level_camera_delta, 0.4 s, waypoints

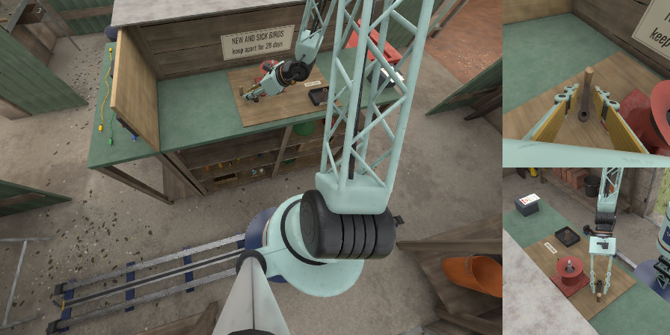R -11 665 744, -61 71 35, 49 0 87, 38. Camera 703, 0 91 42, 100 0 0

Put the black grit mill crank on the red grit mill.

R500499500500500500462
